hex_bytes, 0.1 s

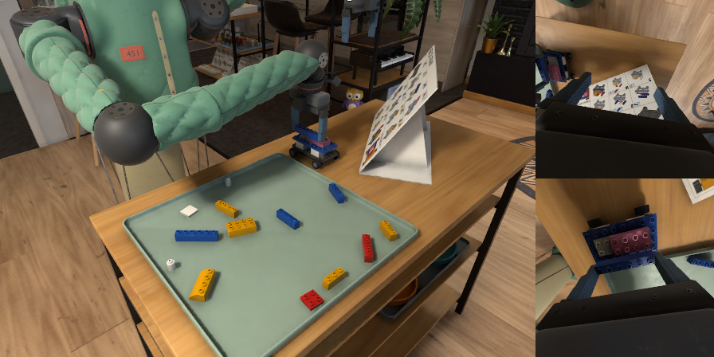R 102 459 936, 0 100 0, 64 0 -77, 95. L 282 258 1203, 0 100 0, 82 0 57, 110. Base. Camera 558, -2 55 83, 100 3 0

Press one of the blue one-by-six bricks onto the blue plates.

8028048318008008003AA800800800800800800000800800800
